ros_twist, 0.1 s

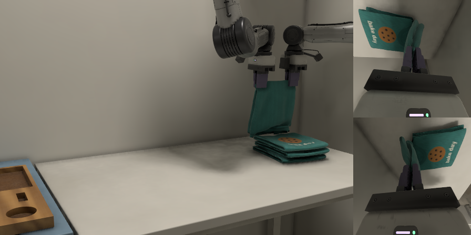R 183 -221 248, 3 0 -100, -100 7 -3, 7. L 193 -85 247, 3 0 -100, 100 -7 3, 7. Base. Camera -984 816 385, 89 -43 -18, -43 -90 0

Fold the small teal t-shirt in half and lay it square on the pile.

right_twist: {linear: {x: -0.098, y: 0.008, z: -0.041}, angular: {x: 0.00, y: -0.17, z: -0.03}}
right_gripper: {position: 0.005}
left_twist: {linear: {x: -0.093, y: 0.005, z: -0.042}, angular: {x: 0.01, y: -0.18, z: -0.01}}
left_gripper: {position: 0.004}
cmd_vel: {linear: {x: 0.000, y: 0.000}, angular: {z: 0.00}}
